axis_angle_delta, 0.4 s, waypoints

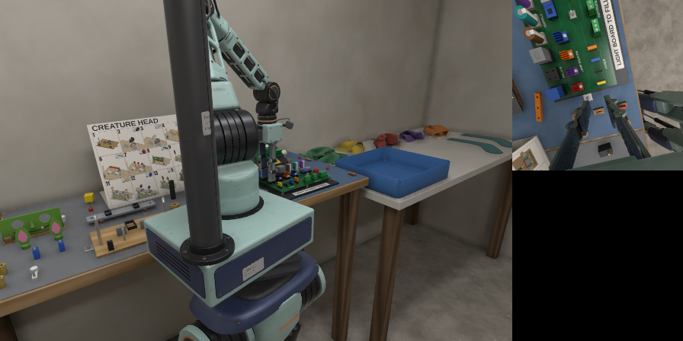R 264 -358 78, 1 0 -100, -98 17 -1, 33. Base. Camera -460 376 448, 69 -65 -33, -69 -72 -3

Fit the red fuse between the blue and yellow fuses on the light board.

position: -4.5 5.5 -0.8; rotation: 0.78 0.63 -0.03 0.3
base: 0.0 0.0 0.0
